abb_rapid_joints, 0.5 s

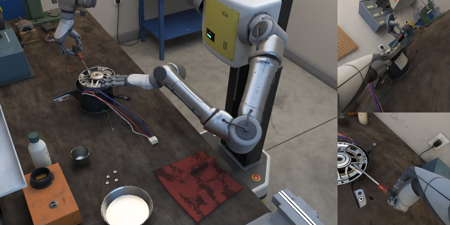R joints 73 65 -59 104 84 -85 48, 649 -279 1024, -39 -2 -92, 92 11 -39, 16, tips 15 31 134, 17 64 135, 5 63 134, -12 61 130. L joints 46 46 -43 124 -142 59 -145, 546 12 938, 30 -25 -92, -68 62 -39, 40, tips 30 -105 101, 29 -155 104, 5 -166 109, -21 -158 103. Torso joints 688. Camera 959 1056 1810, -38 -66 -65, -87 49 0
T_ROB_R: MoveAbsJ [72.9,65.3,-59.4,103.9,83.6,-85.4,47.8], vmax, fine, tool0;
T_ROB_R: g_MoveTo 16.2;
T_ROB_R: Set_thumb [15.5,31.4,133.7];
T_ROB_R: Set_index [16.9,64.3,134.5];
T_ROB_R: Set_middle [5.2,63.4,134.4];
T_ROB_R: Set_ring [-11.9,60.8,130.2];
T_ROB_L: MoveAbsJ [45.6,45.7,-42.6,123.6,-141.6,58.6,-145.5], vmax, fine, tool0;
T_ROB_L: g_MoveTo 40.1;
T_ROB_L: Set_thumb [30.4,-104.7,101.1];
T_ROB_L: Set_index [29.4,-155.4,104.0];
T_ROB_L: Set_middle [5.2,-166.5,109.0];
T_ROB_L: Set_ring [-20.9,-158.4,102.7];
Set_torso [688.5];

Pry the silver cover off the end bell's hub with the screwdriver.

T_ROB_R: MoveAbsJ [73.4,65.5,-59.0,103.0,84.7,-85.9,43.6], vmax, fine, tool0;
T_ROB_R: g_MoveTo 1.1;
T_ROB_R: Set_thumb [14.4,73.4,113.7];
T_ROB_R: Set_index [21.0,40.4,123.8];
T_ROB_R: Set_middle [5.8,52.7,130.1];
T_ROB_R: Set_ring [-11.7,56.4,128.5];
T_ROB_L: MoveAbsJ [48.1,44.8,-45.5,119.8,-136.5,62.3,-147.2], vmax, fine, tool0;
T_ROB_L: g_MoveTo 25.1;
T_ROB_L: Set_thumb [30.6,-104.8,101.3];
T_ROB_L: Set_index [29.1,-130.7,124.7];
T_ROB_L: Set_middle [7.9,-147.7,126.9];
T_ROB_L: Set_ring [-16.2,-132.3,125.7];
Set_torso [687.0];
